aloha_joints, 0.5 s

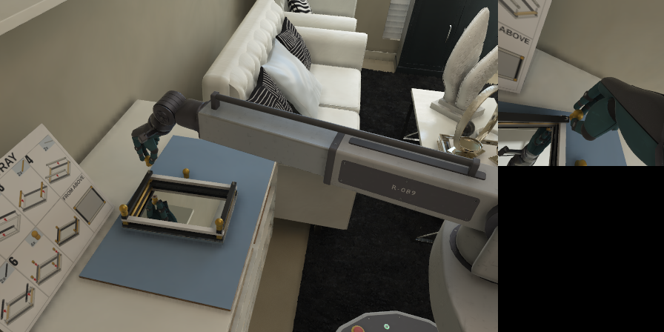R joints 9 89 295 -8 -54 16, 905 -114 112, -1 0 -100, 93 -37 -1, 15, tips 16 31 122, 24 62 123, 6 60 123, -8 29 68, -17 31 60. Torso joints 614. Base. Camera 365 696 839, 22 -75 -63, -96 -29 2
[0.153, 1.545, 0.295, -0.137, -0.945, 0.276, 0.16, 0.016, 0.031, 0.122, 0.024, 0.062, 0.123, 0.006, 0.060, 0.123, -0.008, 0.029, 0.068, -0.017, 0.031, 0.060, 0.614, 0.000, 0.000, 0.000]

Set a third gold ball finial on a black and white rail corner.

[0.155, 1.528, 0.288, -0.108, -0.888, 0.271, 0.01, 0.016, 0.038, 0.120, 0.024, 0.060, 0.122, 0.006, 0.054, 0.121, -0.008, 0.029, 0.065, -0.016, 0.031, 0.060, 0.614, 0.000, 0.000, 0.000]
